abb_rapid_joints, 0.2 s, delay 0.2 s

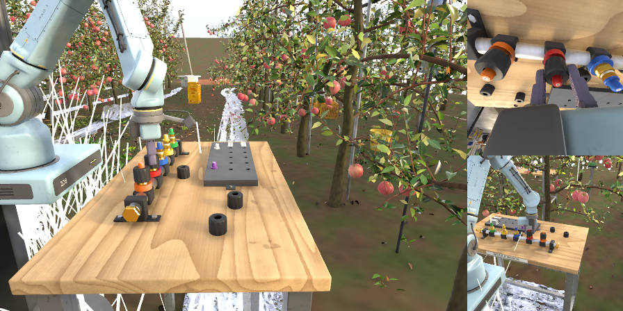R joints -7 33 -34 122 23 40 99, 456 -138 939, 0 0 -100, -34 94 0, 32. Torso joints 546. Camera 638 -800 1155, 1 95 -30, 100 -1 0
MoveAbsJ [-7.1,32.8,-34.0,122.3,22.7,39.5,99.0], vmax, fine, tool0;
g_MoveTo 32.1;
Set_torso [546.5];

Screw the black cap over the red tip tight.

MoveAbsJ [-11.1,34.0,-39.9,123.3,27.7,41.2,112.7], vmax, fine, tool0;
g_MoveTo 22.3;
